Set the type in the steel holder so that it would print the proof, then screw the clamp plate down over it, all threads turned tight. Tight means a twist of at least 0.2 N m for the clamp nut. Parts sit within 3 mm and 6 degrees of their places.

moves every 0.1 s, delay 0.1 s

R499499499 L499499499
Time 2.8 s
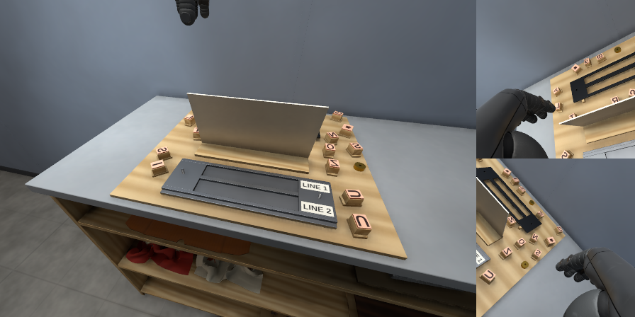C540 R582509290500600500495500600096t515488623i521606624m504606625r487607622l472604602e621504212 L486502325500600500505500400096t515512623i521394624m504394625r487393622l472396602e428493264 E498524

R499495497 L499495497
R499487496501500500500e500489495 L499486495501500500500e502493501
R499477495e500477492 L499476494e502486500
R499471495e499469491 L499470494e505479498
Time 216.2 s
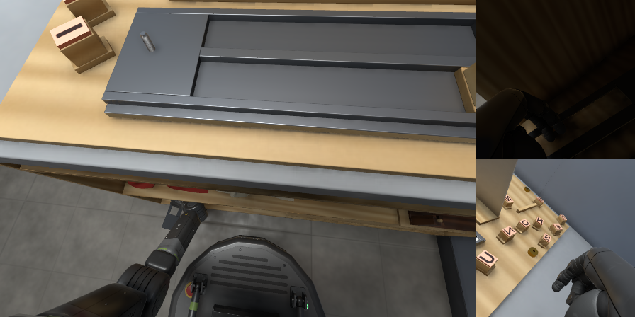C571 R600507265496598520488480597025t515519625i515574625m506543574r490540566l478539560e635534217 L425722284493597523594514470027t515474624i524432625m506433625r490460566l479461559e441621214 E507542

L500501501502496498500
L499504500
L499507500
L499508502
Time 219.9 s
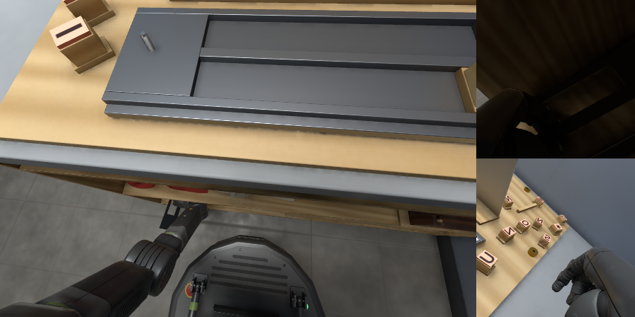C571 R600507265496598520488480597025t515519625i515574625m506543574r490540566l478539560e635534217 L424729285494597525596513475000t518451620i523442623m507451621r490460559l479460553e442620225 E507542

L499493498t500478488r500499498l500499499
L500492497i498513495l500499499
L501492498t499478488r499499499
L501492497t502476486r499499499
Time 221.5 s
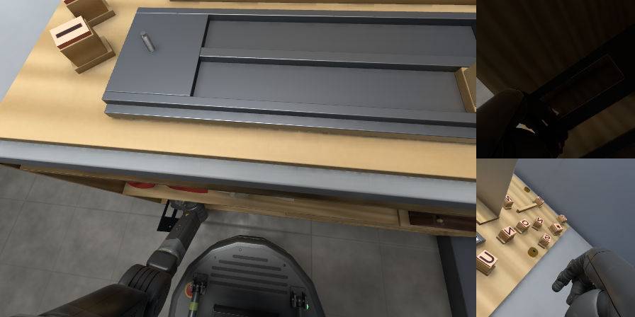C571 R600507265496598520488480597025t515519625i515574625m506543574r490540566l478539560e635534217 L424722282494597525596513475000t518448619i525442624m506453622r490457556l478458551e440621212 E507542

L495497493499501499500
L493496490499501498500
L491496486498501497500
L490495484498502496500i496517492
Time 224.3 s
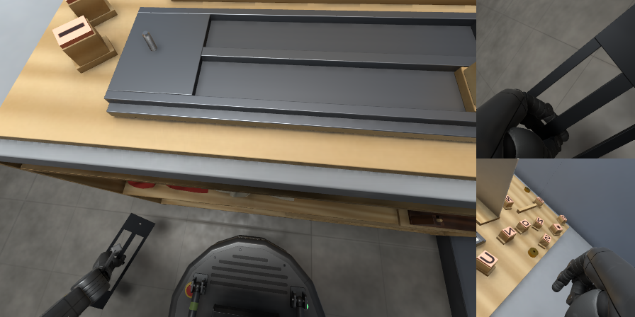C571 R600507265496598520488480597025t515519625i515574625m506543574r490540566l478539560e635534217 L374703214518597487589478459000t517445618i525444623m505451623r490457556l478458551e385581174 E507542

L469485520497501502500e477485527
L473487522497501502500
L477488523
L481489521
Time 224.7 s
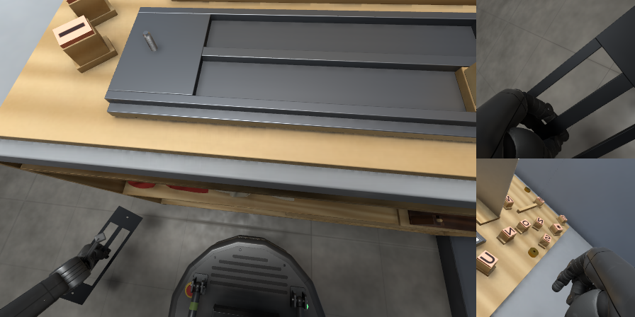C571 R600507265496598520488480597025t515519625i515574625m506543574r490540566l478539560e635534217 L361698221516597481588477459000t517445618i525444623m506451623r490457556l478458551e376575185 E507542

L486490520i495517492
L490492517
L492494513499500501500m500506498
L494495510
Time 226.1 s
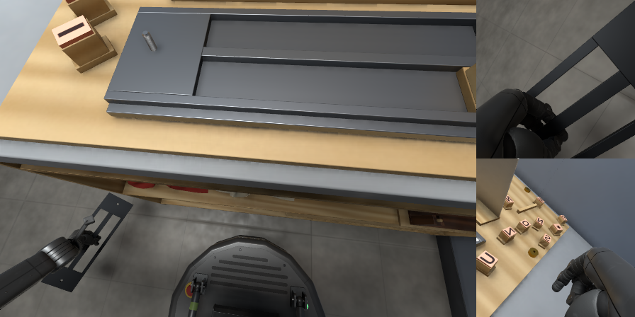C571 R600506265496598520488480597025t515519625i515574625m506543574r490540566l478539560e635534217 L353694232516597480588477459000t516444618i524443623m505452623r490457556l478458551e371572194 E507542

hold
Li496518491
R500497498e500498498 L500496501
R500491497501500500500e500492494 L500491502501500500500t504481488m501505498e503497493
R500484495e500485490 L500485503e506495487
R500478495501500500500e499479489 L500479502501500500500e508492483
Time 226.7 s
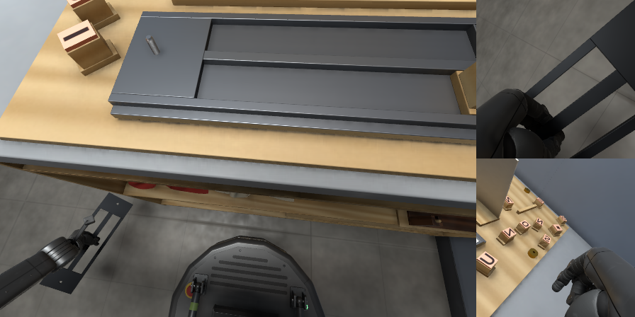C571 R600507266496598520488479597025t515519625i515574625m506543574r490540566l478539560e635534217 L354694233516597480588477459000t515444618i519440624m505452623r490457556l478458551e371573194 E507542

R500474497e498475493 L500474502m500504498e508487484
R501470498501500500500e497472495 L500470501501500501500e507483483
R501475499e498474490 L500474500i502517494m499509495e507485487
R501477499e499476488 L500476500i501518493m500507496e507486489
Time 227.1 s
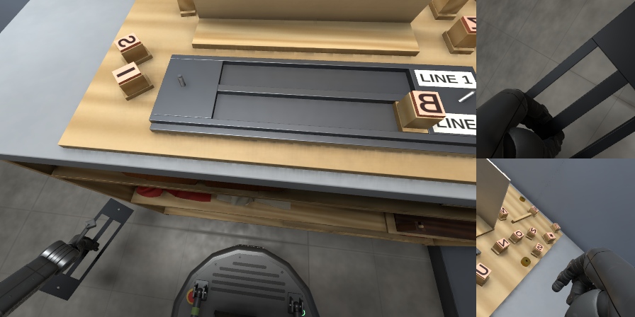C566 R601510272496598522489478597025t515519625i515574625m506543574r490540566l478539560e635538222 L354698243516597482588478458000t516444618i519439624m506451624r490457556l478458551e375582196 E507542

R500478499e499475488 L501477500e507486491
R500477499e499474488 L500476500i498517493e506484491
R500479500e499477487 L500478499m499505498e506486493
R501479500e499476489 L499477500i497518492e506485493
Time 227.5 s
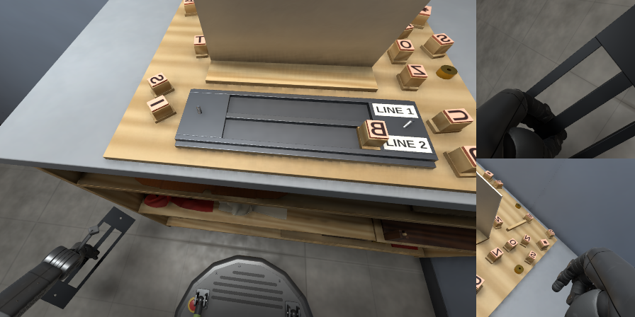C562 R602515280496598522489478597025t515519625i515574625m506543574r490540566l478539560e635542225 L355704253516597482588478458000t518444618i523440625m507452623r490457556l478458551e378590201 E507542

R501480500e499477488 L500478500e507486494
R501479500e498476491 L500477499m500506497e507485493
R501479501e498476491 L500478499e507485493
R500479501500500500500e498476492 L499478499e507485494
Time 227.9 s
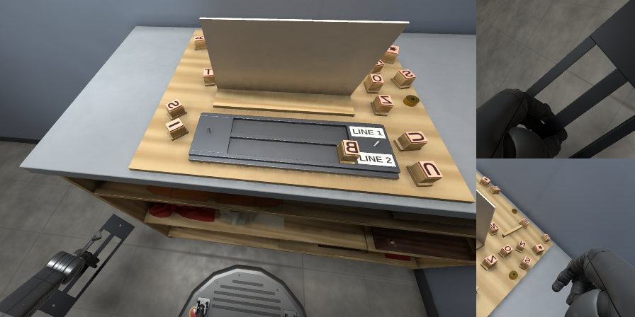C557 R603521289496598522489478597025t515519625i515574625m506543574r490540566l478539560e635545229 L356709262516597482588478458000t517443618i523441624m506452623r490457556l478458551e382598207 E507542

R500479501e498476494 L500477499499500500500i497518492e507485494
R500480502e498477494 L500478498m500505498e507485495
R501480502499500500500e498478495 L500478498e508486494
R501483502e498479494 L500480498e510488495
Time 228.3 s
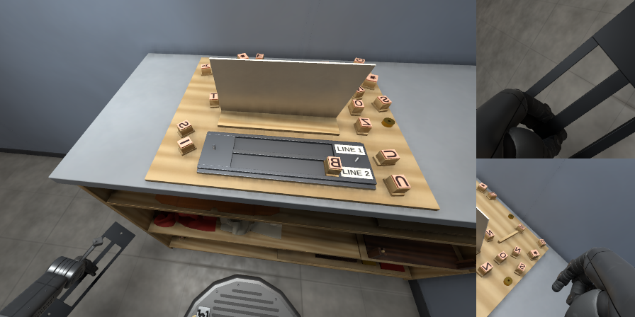C554 R604524296497598522490478597025t515519625i515574625m506543574r490540566l478539560e636549233 L357712269516597481588477458000t517444618i523441624m506452624r490457556l478458551e385604213 E507542

R501487502e499481490 L500484499m499504498e512490499
R501493503e499488492 L500490499499500501500e511496500
R501498502500500500500 L500496499e507501499
Li498519492m500505498e503503498
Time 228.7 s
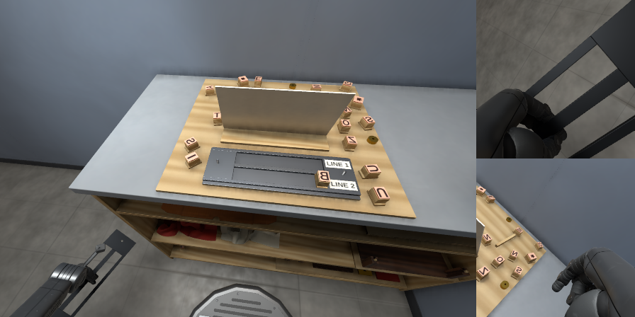C551 R605530303497598521490479597025t515519625i515574625m506543574r490540566l478539560e636553236 L357717275515597480588477458000t516443618i522441624m505452624r490457556l478458551e390611218 E507542

L500498501
hold
Li496519491
Lm500506497
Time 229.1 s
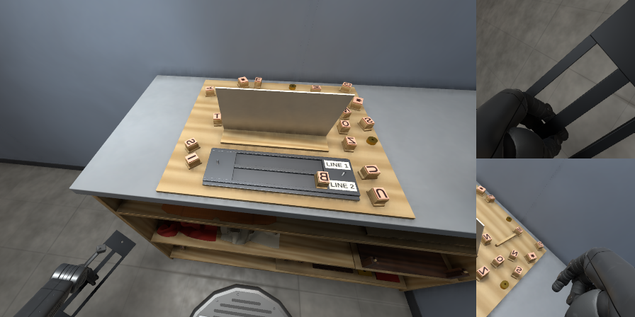C551 R605530303497598520490479597025t515519625i515574625m506543574r490540566l478539560e636553236 L357717274515597480588477458000t517443618i525442624m506452624r490457556l478458551e391612218 E507542

L499496503500500500500
L497494505i493517492
L495491509i493517492
L494488512i496518492m499505498
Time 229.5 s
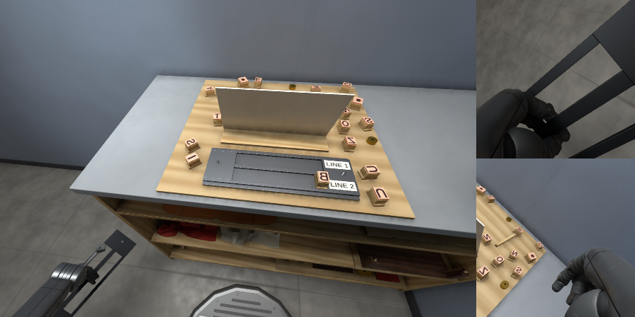C551 R605530303497598520490479597025t515519625i515574625m506543574r490540566l478539560e636553236 L357717275515597480588477458000t517443618i524443624m506452624r490457556l478458551e391612218 E507542

L493485516t503481488i501518493m499509494
L492482518500501500500i498519492m499506497
L490478521m500507496
L489476524500501500500i495514493m501509495
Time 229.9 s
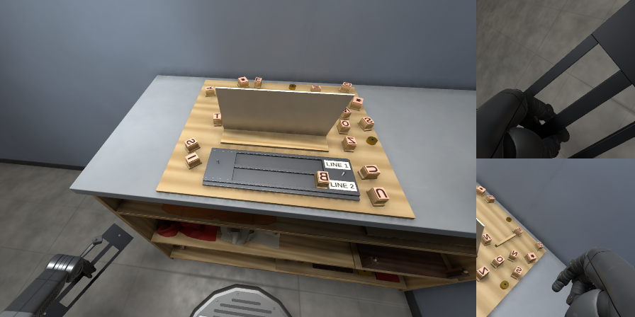C551 R605530303497598520490479597025t515519625i515574625m506543574r490540566l478539560e636553236 L353711281515597480587477457000t516442617i525445623m504452623r490457556l478458551e387609222 E507542

L488473526500502500500t503483489m500509495
L489470527500503500500
L489468528500503500500
L489468527500503500500m500504499
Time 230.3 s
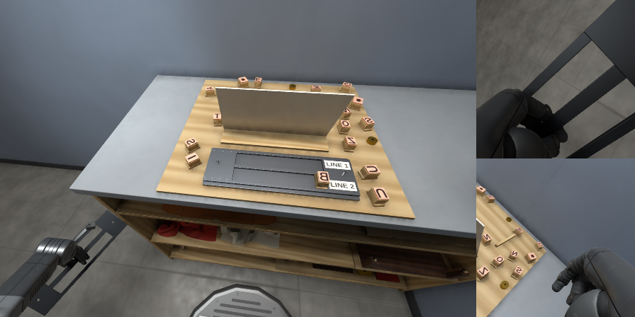C551 R605530303497598520490479597025t515519625i515574625m506543574r490540566l478539560e636553236 L349701290515597479586477455000t517442618i523443624m506454622r490457556l478458551e384606226 E507542

L489467527500504501500t502482489i497517492m499502500
L491467526501504501500i496518492m500501501
L492466525501504501500m500502500
L492466524501504501500m500504498
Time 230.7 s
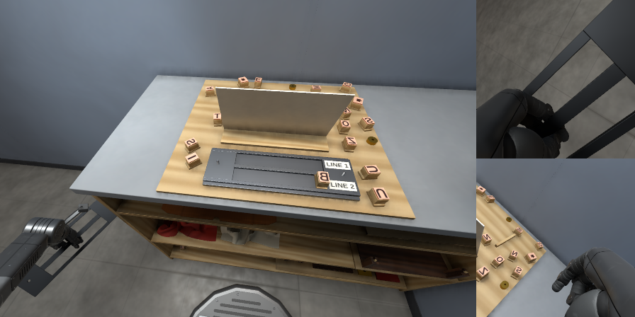C551 R605530303497598520490479597025t515519625i515574625m506543574r490540566l478539560e636553236 L344687303513597479584478450000t516442618i523442624m506455622r490457556l478458551e379600232 E507542

L492465524501505501500m500502499
L492465523501506500500m500502500
L493465523501506500500i498520491m500501501
L494465522501506501500t503482488
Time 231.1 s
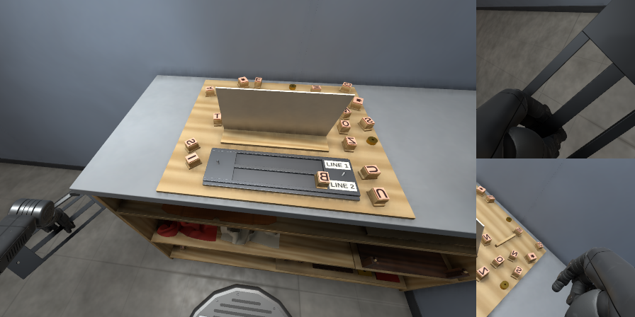C551 R605530303497598520490479597025t515519625i515574625m506543574r490540566l478539560e636553236 L341674312511597479580479444000t517443618i522441625m505456620r490457556l478458551e375595237 E507542

L495465521502506501500t503481487m501499502
L495465520502506501500
L495465519502506501500e492484510
L495465519502506501500m500498502
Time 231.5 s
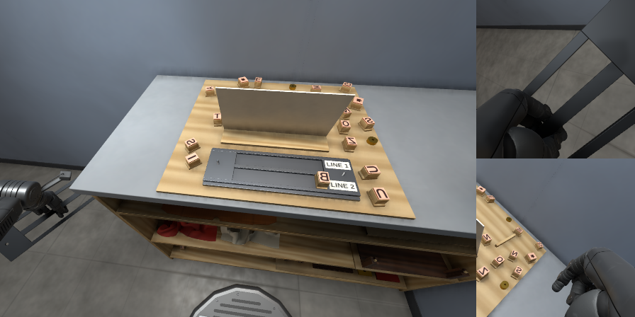C551 R605530303497598520490479597025t515519625i515574625m506543574r490540566l478539560e636553236 L339662320508598480576481437000t517442618i523441625m505456621r490457556l478458551e373591240 E507542

L496465518502507500500i497521490
L497464518502507500500
L497464518502507501500m501499502
L498464517502507501500
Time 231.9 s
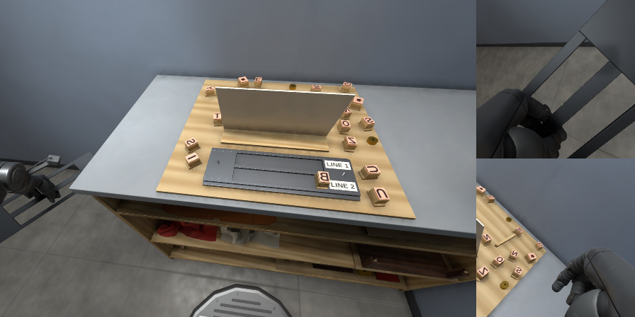C551 R605530303497598520490479597025t515519625i515574625m506543574r490540566l478539560e636553236 L336648328506598482569483430000t516442618i522441625m505457620r490457556l478458551e371585244 E507542

L498464516502508500500m501498503
L498464515502508500500
L499464515502508501500t503480487
L500464515503508501500m501497503
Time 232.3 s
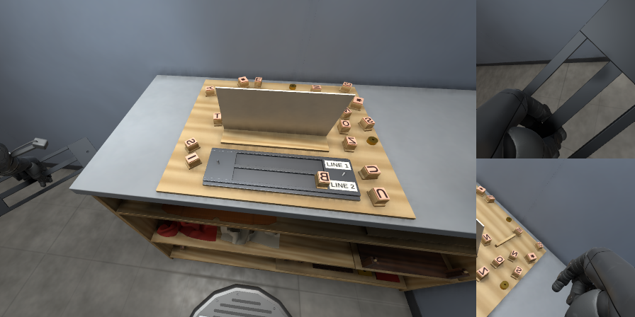C551 R605530303497598520490479597025t515519625i515574625m506543574r490540566l478539560e636553236 L335634335504599484561485422000t517442618i522440625m505457621r490457556l478458551e370580248 E507542

L500464514503508500500
L500464513502508500500
L501464513502508500500t503480486i498523489
L502464513503508500500
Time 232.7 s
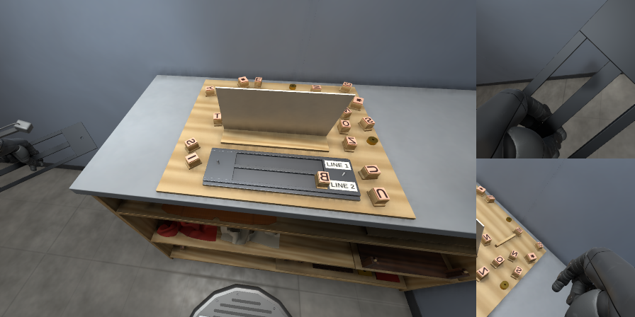C551 R605530303497598520490479597025t515519625i515574625m506543574r490540566l478539560e636553236 L335618342501599487551488415000t517442618i522440625m505457621r490457556l478458551e370575254 E507542

L503463512503508500500
L504463511503508500500
L505464510503508500500i497523489
L506464510503509500500t503479486
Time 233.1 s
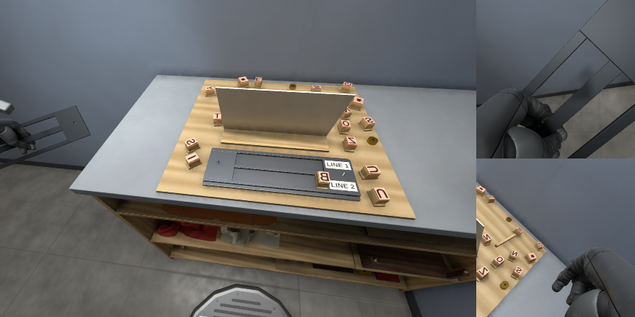C551 R605530303497598520490479597025t515519625i515574625m506543574r490540566l478539560e636553236 L335606346500599490542491410000t517442618i523441625m505456621r490457556l478458551e370572257 E507542

L507463509503509500500
L508464508503508500500
L508465507503508499500
L509467506503507499500t503479485
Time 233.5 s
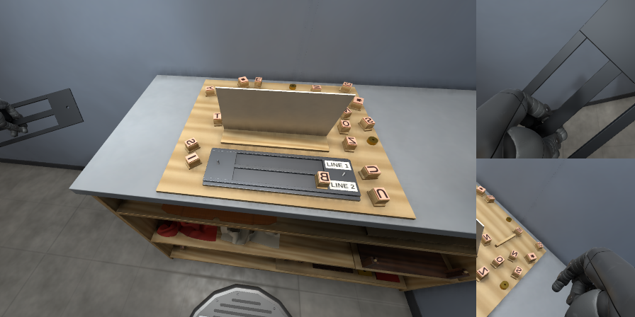C551 R605530303497598520490479597025t515519625i515574625m506543574r490540566l478539560e636553236 L338592350500600494530494405000t517442618i523441625m505456621r490457556l478458551e371569263 E507542

L510471505503506500500
L510475504502505500500
L509478502502505500500
L508481501502504499500
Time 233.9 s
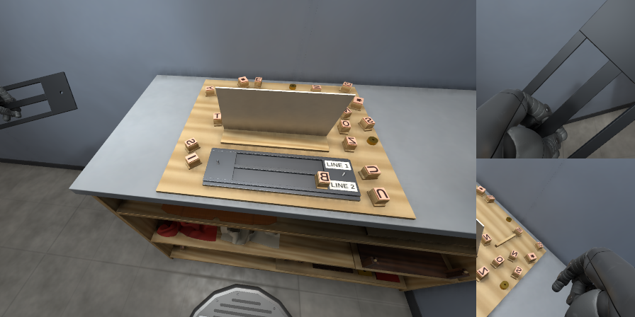C551 R605530303497598520490479597025t515519625i515574625m506543574r490540566l478539560e636553236 L341581353500600497521497402000t517442618i523441625m505456621r490457556l478458551e373566267 E507542

L507485500t503478485
L506489500501502500500
L504493500t504478484
hold
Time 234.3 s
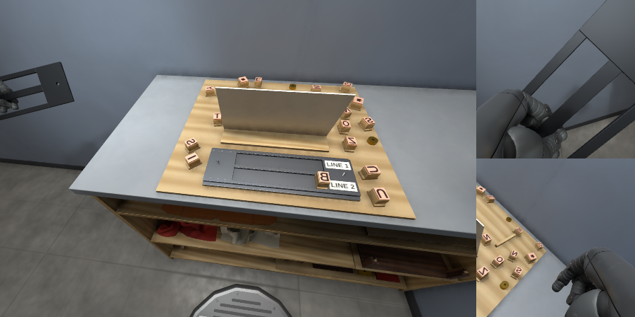C551 R605530303497598520490479597025t515519625i515574625m506543574r490540566l478539560e636553236 L344575354501600499517499401000t517442618i523441625m505456621r490457556l478458551e373564269 E507542

hold
hold
hold
hold
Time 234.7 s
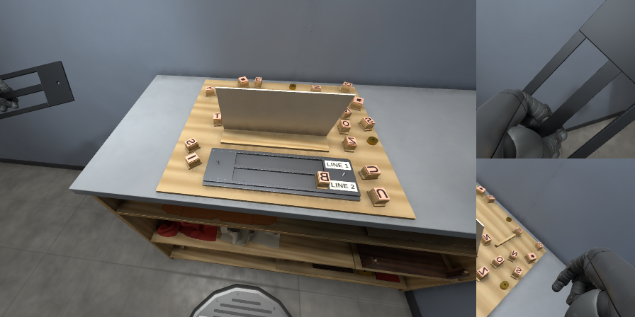C551 R605530303497598520490479597025t515519625i515574625m506543574r490540566l478539560e636553236 L344575354500600499516499401000t517442618i523441625m505456621r490457556l478458551e373564269 E507542

L502497498
Lt504477483
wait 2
B500500497
B500500485
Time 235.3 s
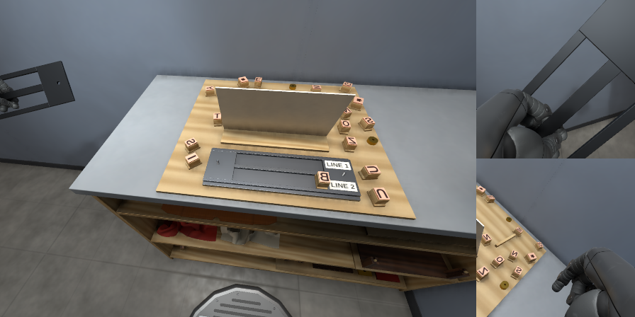C551 R605530303497598520490479597025t515519625i515574625m506543574r490540566l478539560e636553236 L345575354500600499516499401000t517442618i523441625m505456621r490457556l478458551e373564269 E507542

B500500468
B500500452
B500500442
B500500439
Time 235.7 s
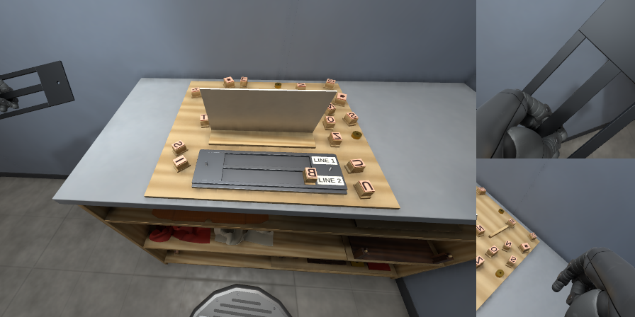C551 R605530303497598520490479597025t515519625i515574625m506543574r490540566l478539560e636553236 L345575354501600499516499401000t517442618i523441625m505456621r490457556l478458551e373564269 E507542

B500500444
Lt504476482 B500500454
B500500470
hold
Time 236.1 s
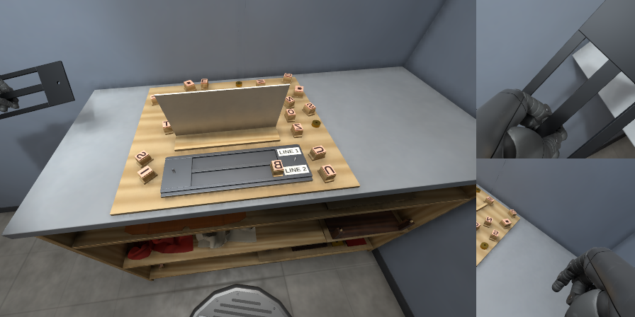C551 R605530303496598520490479597025t515519625i515574625m506543574r490540566l478539560e636553235 L345575354500600499516499401000t517442618i523441625m505456621r490457556l478458551e374564270 E507542

R500499499
hold
hold
L501497499
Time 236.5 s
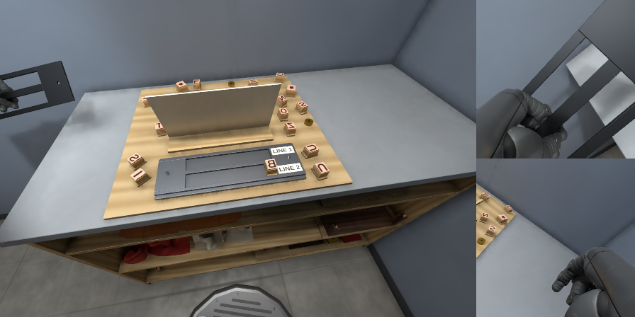C551 R605530303497598520490479597025t515519625i515574625m506543574r490540566l478539560e636553236 L345575354500600499516499401000t517442618i523441625m505456621r490457556l478458551e373564269 E507542

hold
Lt505476481
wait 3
Lt505475481e496494495
Le493488490
Le492486488
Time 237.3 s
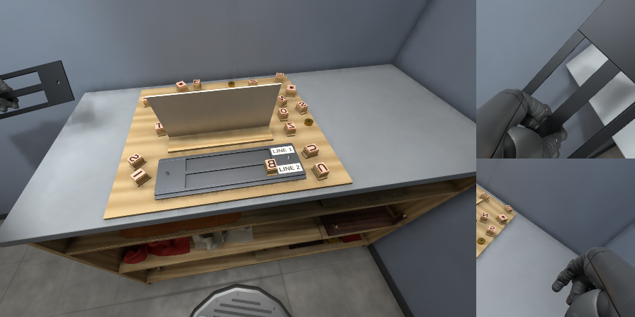C551 R605530303497598520490479597025t515519625i515574625m506543574r490540566l478539560e636552236 L345575354500600499516499401000t517442618i523441625m505457621r490457556l478458551e372562267 E507542

Le493486489
Le494487491
Le495487492
Le496489493
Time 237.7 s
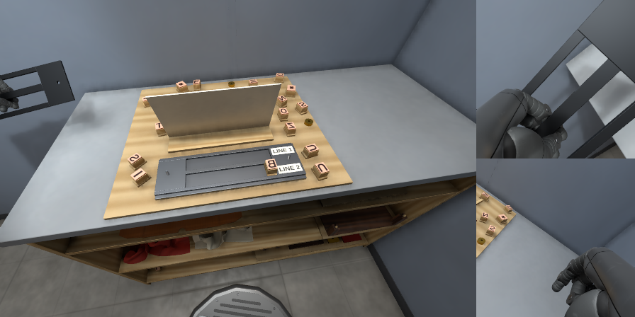C551 R605530303497598520490479597025t515519625i515574625m506543574r490540566l478539560e636553236 L345575354500600499516499401000t517442618i523441625m505457621r490457556l478458551e370558264 E507542

Le497490493
Le497489493
hold
Le498491496
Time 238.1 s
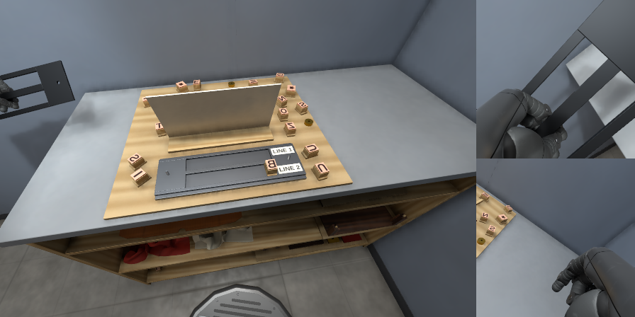C551 R605530303497598520490479597025t515519625i515574625m506543574r490540566l478539560e636553236 L345575354500600499516499401000t517442618i523441625m505457621r490457556l478458551e369553261 E507542

hold
Le498491496
Le498490496
hold
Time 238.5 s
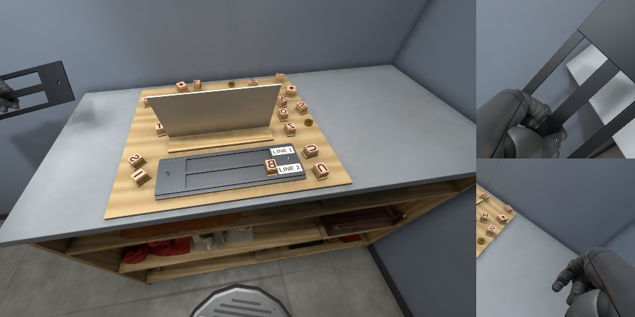C551 R605530303497598520490479597025t515519625i515574625m506543574r490540566l478539560e636553236 L345575354500600499516499401000t517442618i523441625m505457621r490457556l478458551e368550260 E507542

Le499495498
hold
hold
hold
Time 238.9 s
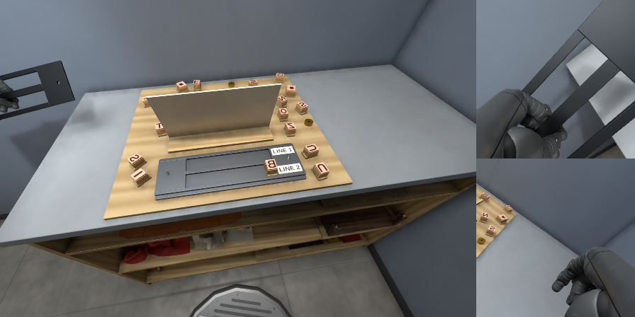C551 R605530303497598520490479597025t515519625i515574625m506543574r490540566l478539560e636553236 L344575354500600499516499401000t517442618i523441625m505457621r490457556l478458551e368548259 E507542

L504498501
L508498503
L513497505500501501500
L516497507
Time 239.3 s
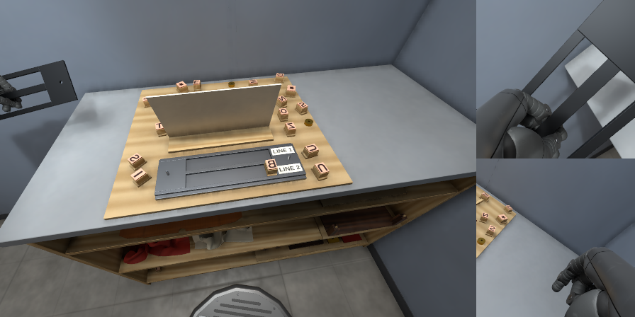C551 R605530303497598520490479597025t515519625i515574625m506543574r490540566l478539560e636553236 L346575355500600499516499401000t517442618i523441625m505457621r490457556l478458551e368548259 E507542

L520497509500501501500
L524497510499501501500
L529497512499501501500
L533498513499501501500
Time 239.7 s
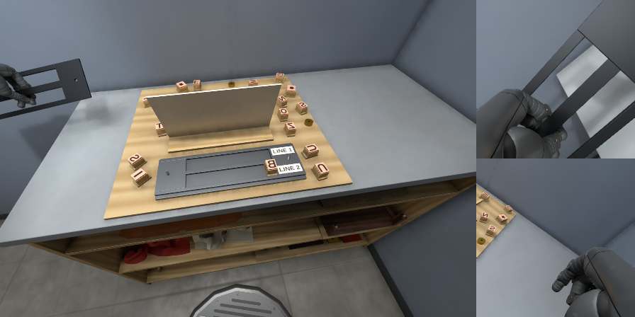C551 R605530303497598520490479597025t515519625i515574625m506543574r490540566l478539560e636553236 L356575360499600498515498401000t517442618i523441625m505457621r490457556l478458551e369548263 E507542

L537498514499501502500
L540498514e507497514
L541498513500501501500e507495515
L540497512500501501500e508495515
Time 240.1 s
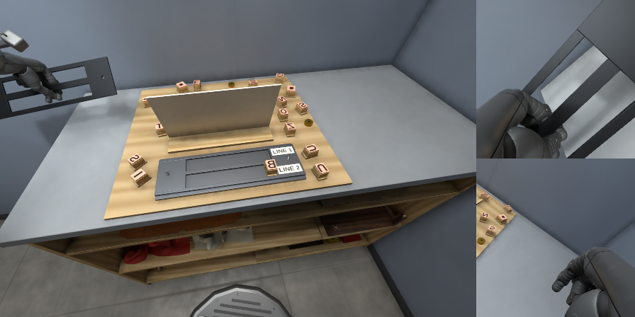C551 R605530303497598520490479597025t515519625i515574625m506543574r490540566l478539560e636553236 L370575366497600496514497401000t517442618i523441625m505457621r490457556l478458551e371548267 E507542

L541498512499501502500e510497517
L542498512499501501500e511498517
L542498511499501501500e512497518
L541498510
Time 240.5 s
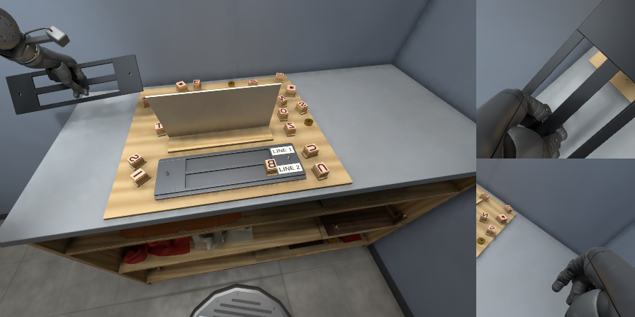C551 R605530303497598520490479597025t515519625i515574625m506543574r490540566l478539560e636553236 L388575371495600495512496401000t517442618i523441625m505457621r490457556l478458551e376545275 E507542

L542498509499501501500
L542499509499501501500
L542498509500501501500
L542498509500500502500
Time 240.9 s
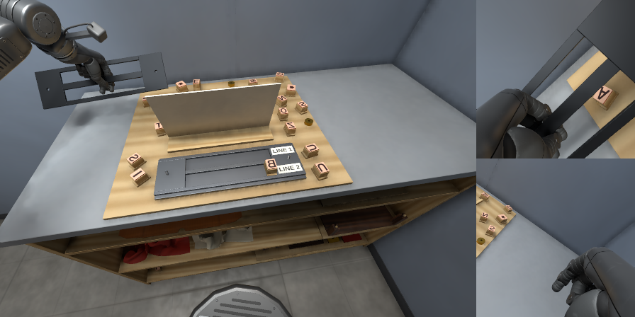C551 R604530302497598520490479597025t515519625i515574625m506543574r490540566l478539560e635552236 L405575376493600494511494401000t517442618i523441625m505457621r490457556l478458551e382544283 E507542

L542498508499500501500
L542499508499501501500e522494521
L542500507e521494518
L542499507500500501500e523495518
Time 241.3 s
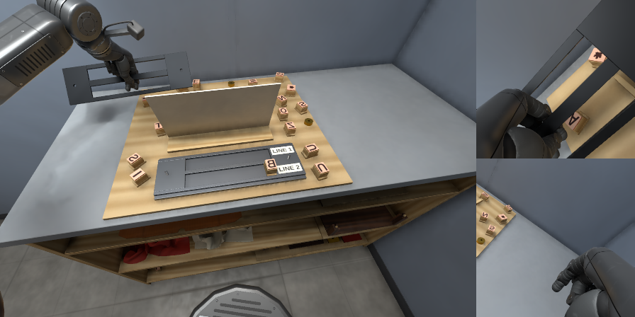C551 R604530302497598520490479597025t515519625i515574625m506543574r490540566l478539560e635552236 L420576379492599492511493401000t517442618i523441625m505457621r490457556l478458551e388543290 E507542

L542499506499500501500e527496521
L542500506e528496520
L542500506499500501500
L542500505
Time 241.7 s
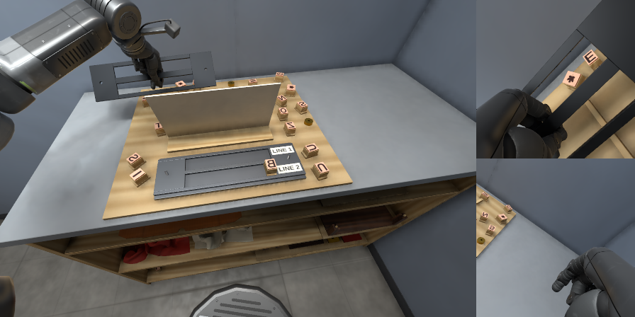C551 R604530302497598520490479597025t515519625i515574625m506543574r490540566l478539560e635553236 L438576382490599491511492401000t517442618i523441625m505457621r490457556l478458551e398542298 E507542

L541500504
L542500504499501500500
L541501504
L542502504499500501500
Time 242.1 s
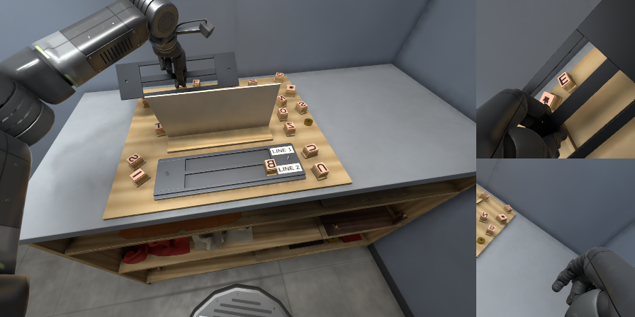C551 R604530302497598520490479597025t515519625i515574625m506543574r490540566l478539560e635553235 L458578385490599489510490401000t517442618i523441625m505457621r490457556l478458551e414541306 E507542

L539502503e535496511
L536502502499500500500e534496509
L531502502e529499506
L526504501e526501506
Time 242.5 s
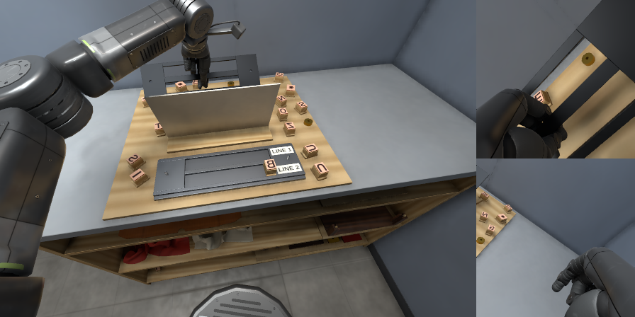C551 R604530302496598520490479597025t515519625i515574625m506543574r490540566l478539560e635553235 L471579387489599487510488401000t517442618i523441625m505457621r490457556l478458551e425540309 E507542

L521505500500500500500
L516505500
L510505499499500500500
L505505498
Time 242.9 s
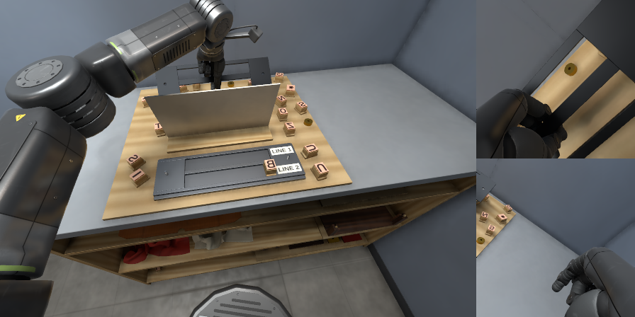C551 R604530302496598520490479597025t515519625i515574625m506543574r490540566l478539560e635552235 L480582387489598486510487401000t517442618i523441625m505457621r490457556l478458551e434541311 E507542

L501503498
hold
hold
hold
hold
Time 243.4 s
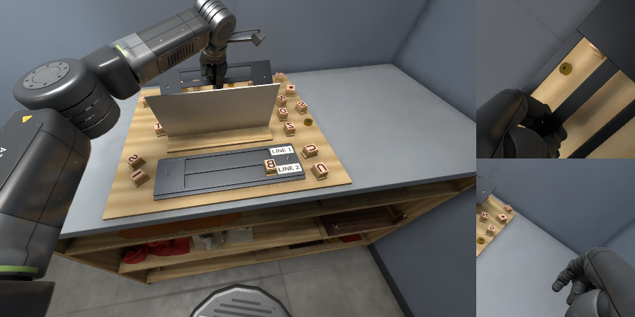C551 R604530302496598520490479597025t515519625i515574625m506543574r490540566l478539560e635552235 L481584387489598486510487401000t517442618i523441625m505457621r490457556l478458551e435542311 E507542

hold
L498498499
L497498499
Lm501496504
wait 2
